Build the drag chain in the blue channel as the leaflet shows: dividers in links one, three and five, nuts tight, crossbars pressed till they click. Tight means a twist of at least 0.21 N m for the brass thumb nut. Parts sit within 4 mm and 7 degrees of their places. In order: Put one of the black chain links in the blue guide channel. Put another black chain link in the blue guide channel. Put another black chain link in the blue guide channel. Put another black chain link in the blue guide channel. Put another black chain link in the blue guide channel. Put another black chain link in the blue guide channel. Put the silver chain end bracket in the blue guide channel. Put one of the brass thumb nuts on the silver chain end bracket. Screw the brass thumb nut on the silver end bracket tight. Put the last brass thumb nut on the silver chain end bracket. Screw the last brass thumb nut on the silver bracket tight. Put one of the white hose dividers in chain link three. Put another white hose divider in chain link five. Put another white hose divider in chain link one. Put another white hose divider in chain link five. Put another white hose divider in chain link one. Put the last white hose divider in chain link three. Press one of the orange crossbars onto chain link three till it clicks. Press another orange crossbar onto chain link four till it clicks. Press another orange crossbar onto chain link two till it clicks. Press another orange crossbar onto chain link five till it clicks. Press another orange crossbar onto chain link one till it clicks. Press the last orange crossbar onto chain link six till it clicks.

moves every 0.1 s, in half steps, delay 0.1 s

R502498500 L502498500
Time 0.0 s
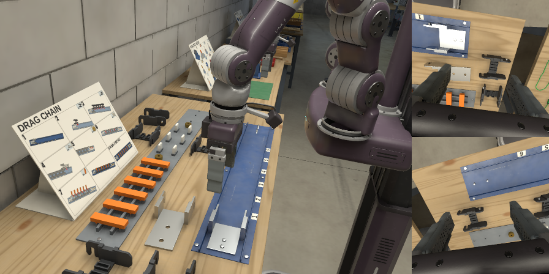C526 R572595610500600499470500404094e599488571 L516595402501600500469500405094e557488427

R502492500 L502492500
R502480500e500482498 L502478500e502482500
R502464498e500464500 L502464498e500466500
R502454498e500454500 L502454498e500456500
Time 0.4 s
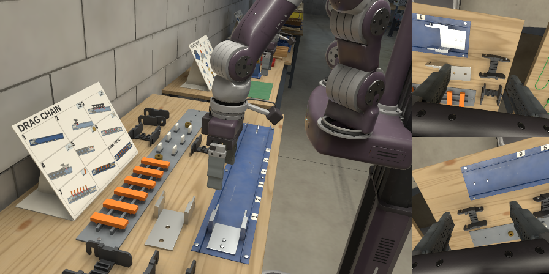C526 R572590610500600500470500405094e599484570 L516591402501600500469500405094e558484427

R502458498e500458502 L502458500e498458500
R502470500e498468504 L502470500e496466498
hold
hold
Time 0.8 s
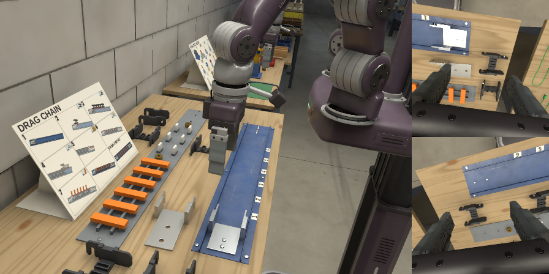C526 R572584610500600499470500405094e599477571 L516584402501600500469500405094e557477427

hold
hold
hold
B502501501
B510507504
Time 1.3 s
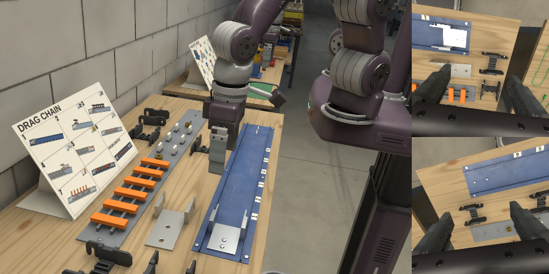C526 R571584610500600499470499404094e599477570 L516584402501600500469500405094e557478427

B522516510
B532524514
B536526516
B532522514
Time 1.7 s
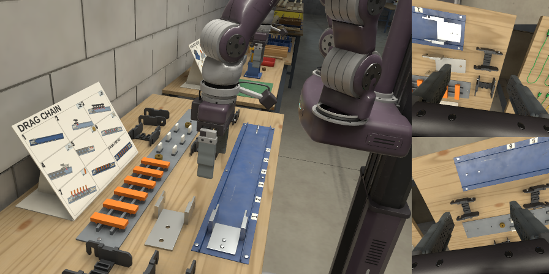C526 R553584603500600499474499403094e582477565 L505585394501600500472500404094e545478420

B521515509
hold
hold
hold
